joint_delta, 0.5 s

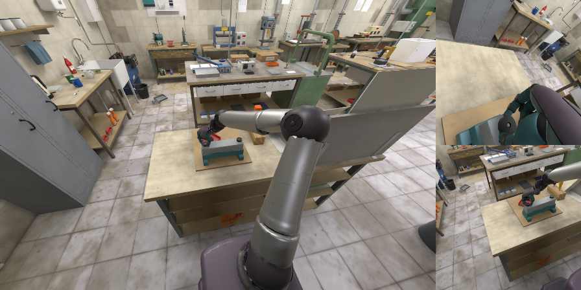R joints 30 40 47 89 -10 31 -32, 620 99 146, -1 0 -100, 76 65 0, 12, tips 11 27 123, 17 64 125, 7 45 63, -10 42 56, -22 42 51. Torso joints 678. Base. Camera 22 138 708, 71 -14 -69, -19 -98 0

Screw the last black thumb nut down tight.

R310402265554468402818488t513541479i505464480m500500500r500501499l500500500 B500500500
